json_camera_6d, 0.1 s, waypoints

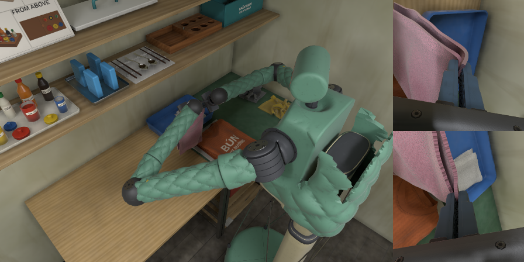R 39 -147 1703, -38 18 91, -45 -89 -2, 3. L -90 -78 1635, -37 18 91, -46 -89 -1, 4. Base. Camera 1440, 0 -71 -71
{"right": {"position": [0.039, -0.147, 1.703], "rotation": [-0.807, 0.420, -0.416, -0.455, -0.891, -0.017], "gripper": 0.003}, "left": {"position": [-0.090, -0.078, 1.635], "rotation": [-0.805, 0.424, -0.415, -0.461, -0.887, -0.013], "gripper": 0.004}, "base": [0.000, 0.000, 0.000]}

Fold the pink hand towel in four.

{"right": {"position": [0.006, -0.181, 1.739], "rotation": [-0.797, 0.431, -0.424, -0.448, -0.892, -0.065], "gripper": 0.000}, "left": {"position": [-0.114, -0.107, 1.665], "rotation": [-0.795, 0.436, -0.422, -0.453, -0.889, -0.065], "gripper": 0.001}, "base": [0.000, 0.000, 0.001]}
